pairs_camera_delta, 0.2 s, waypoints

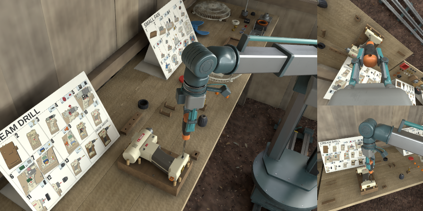R 92 52 924, -5 74 67, 16 67 -73, 31. Base. Camera 920, 5 -74 -67

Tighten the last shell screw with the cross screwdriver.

position x=-1 y=+3 z=+3 rotation rx=-1.7 ry=+25.7 rz=+23.3 grip=-9 | base forward=+0 left=+0 turn_left=+0.0
